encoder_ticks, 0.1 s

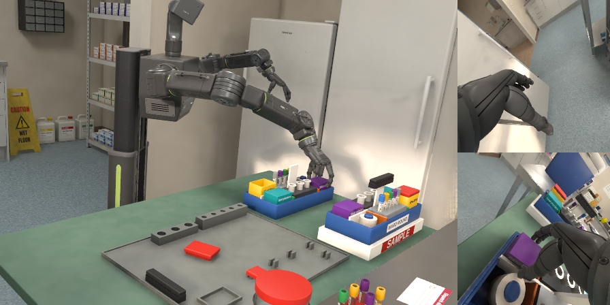R joints 99 36 -121 78 62 -63 92, 653 -274 68, 0 -1 -100, 81 -58 1, 64, tips 13 1 105, 20 77 106, 5 78 106, -8 34 53, -18 33 47. L joints 128 87 -113 123 78 -72 38, 456 359 229, 0 0 -100, -100 0 0, 81, tips 13 10 103, 18 -89 104, 3 -90 105, -11 -90 102, -24 -88 86. Torso joints 726. Base. Camera 551 -1818 552, -13 96 -27, 98 16 9
3173,2454,676,2935,2752,1337,3090,64,13,1,105,20,77,106,5,78,106,-8,34,53,-18,33,47,3507,3040,761,3444,2934,1233,2475,81,13,10,103,18,-89,104,3,-90,105,-11,-90,102,-24,-88,86,726,0,0,2048

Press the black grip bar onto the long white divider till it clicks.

3190,2460,682,2944,2763,1323,3078,51,13,9,105,20,69,106,5,70,106,-9,34,55,-18,33,50,3507,3040,761,3444,2934,1233,2475,81,13,10,103,18,-89,104,3,-90,105,-11,-90,102,-24,-88,86,726,0,0,2048
